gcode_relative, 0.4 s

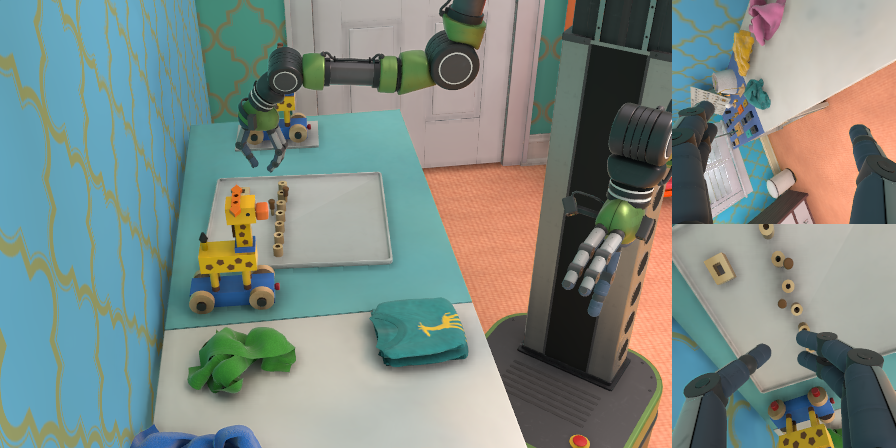R 379 -606 165, 0 1 -100, -37 93 1, 25, tips 0 -21 146, 12 20 146, -12 20 147. L 600 221 317, 75 0 -66, -66 0 -75, 126, tips 0 75 145, 12 -74 147, -12 -74 147. Base. Camera 1478 479 1029, -65 -52 -56, -61 79 -4

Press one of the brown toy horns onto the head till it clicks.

T1 G91 G1 X-14.0 Y-9.2 Z-64.1 A0.1 B-0.1 C-3.4 S25.1
